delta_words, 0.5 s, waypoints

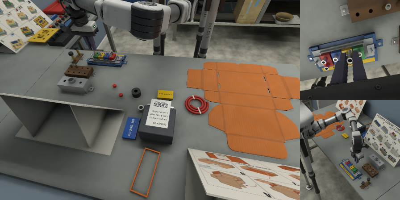R -322 409 645, -1 100 0, -98 -1 21, 11. Base. Camera 524, -6 81 59, 100 7 0

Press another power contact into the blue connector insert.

R right 51 down 14 away 32 tipaway 0 close 11 B500500500
